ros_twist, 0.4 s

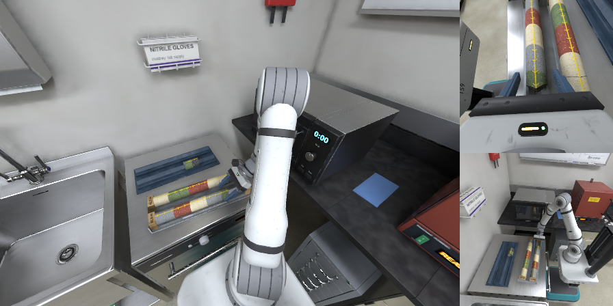R 382 -63 56, 7 76 -64, 100 -8 1, 68. Base. Camera -3 111 673, 65 -35 -67, -47 -88 0

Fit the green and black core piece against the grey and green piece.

twist: {linear: {x: 0.090, y: -0.036, z: 0.117}, angular: {x: -0.08, y: 0.01, z: 0.03}}
gripper: {position: 0.074}
cmd_vel: {linear: {x: 0.000, y: 0.000}, angular: {z: 0.000}}
